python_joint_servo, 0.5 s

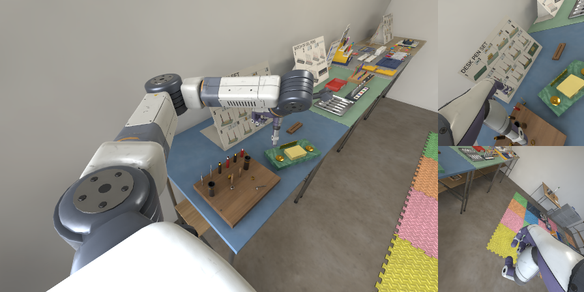R joints 136 76 -126 129 75 -68 56, 470 -300 1012, 0 1 -100, 100 1 0, 11, tips 18 28 107, 18 66 108, 6 43 74, -10 40 66, -21 39 59. L joints 84 56 -77 114 55 -115 110, 524 327 972, 0 0 -100, -46 -89 0, 96, tips 15 13 123, 23 -102 126, 6 -101 126, -10 -41 66, -21 -39 59. Torso joints 631. Head 51 43. Camera 102 64 1348, 46 56 -69, 78 -63 0
right.servo_j([2.382, 1.324, -2.192, 2.259, 1.304, -1.188, 0.972])
right.gripper.move(0.011)
right.move_thumb(0.018, 0.028, 0.107)
right.move_index(0.018, 0.066, 0.108)
right.move_middle(0.006, 0.043, 0.074)
right.move_ring(-0.010, 0.040, 0.066)
right.move_little(-0.021, 0.039, 0.059)
left.servo_j([1.472, 0.979, -1.340, 1.987, 0.967, -2.009, 1.914])
left.gripper.move(0.096)
left.move_thumb(0.015, 0.013, 0.123)
left.move_index(0.023, -0.102, 0.126)
left.move_middle(0.006, -0.101, 0.126)
left.move_ring(-0.010, -0.041, 0.066)
left.move_little(-0.021, -0.039, 0.059)
torso.move(0.631)
head.move(0.888, 0.756)

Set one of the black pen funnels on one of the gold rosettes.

right.servo_j([2.382, 1.323, -2.192, 2.260, 1.303, -1.188, 0.973])
right.gripper.move(0.012)
right.move_ring(-0.010, 0.041, 0.066)
left.servo_j([1.438, 0.999, -1.358, 2.021, 0.965, -2.020, 2.004])
left.gripper.move(0.078)
left.move_thumb(0.015, -0.002, 0.125)
left.move_index(0.024, -0.092, 0.126)
left.move_middle(0.006, -0.094, 0.126)
left.move_ring(-0.010, -0.041, 0.065)
